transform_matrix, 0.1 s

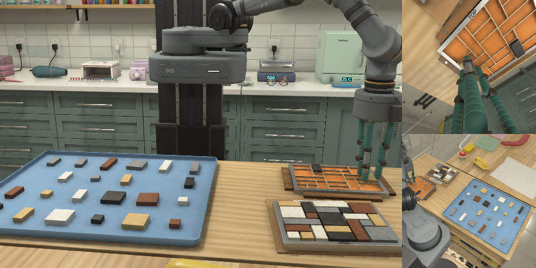R 394 505 30, 1 0 -100, 0 -100 0, 31. Base. Camera 1324 215 406, -95 -12 -30, -12 99 0
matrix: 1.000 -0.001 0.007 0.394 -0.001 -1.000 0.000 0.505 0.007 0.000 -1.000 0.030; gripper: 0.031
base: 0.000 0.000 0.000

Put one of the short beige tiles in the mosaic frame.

matrix: 1.000 -0.001 0.008 0.394 -0.001 -1.000 -0.001 0.505 0.008 0.001 -1.000 0.030; gripper: 0.041
